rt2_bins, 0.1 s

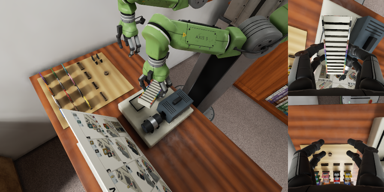R 409 -298 150, 0 0 -100, -1 100 0, 60, tips 19 -38 147, 18 38 147, -18 38 146, -18 -38 146. L 462 -36 146, -6 7 -100, -32 94 9, 53, tips 18 34 147, 18 -35 146, -18 -35 146, -18 34 147. Base. Camera 745 186 623, -39 -39 -83, -78 62 8

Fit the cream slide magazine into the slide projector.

0 128 128 128 128 128 128 135 128 128 128 128 128 128 128 128 128 128 128 128 129 123 120 128 128 111 178 128 128 128 128 128 128 128 128 128 128 128 128 128 128 128
